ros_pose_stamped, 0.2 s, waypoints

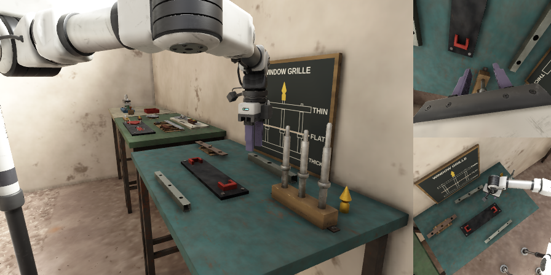R 750 -50 137, 0 0 -100, 87 50 0, 49. Base. Camera 340 -611 323, 41 88 -23, 90 -43 -2
pose: {position: {x: 0.7496, y: -0.0500, z: 0.1371}, orientation: {x: 0.500, y: 0.866, z: -0.001, w: 0.003}}
gripper: {position: 0.0487}
base: {forward: 0.0000, left: 0.0000, turn_left: 0.000}

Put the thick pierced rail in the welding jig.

pose: {position: {x: 0.7838, y: -0.0243, z: 0.1226}, orientation: {x: 0.567, y: 0.824, z: 0.001, w: 0.005}}
base: {forward: 0.0000, left: -0.0001, turn_left: 0.000}
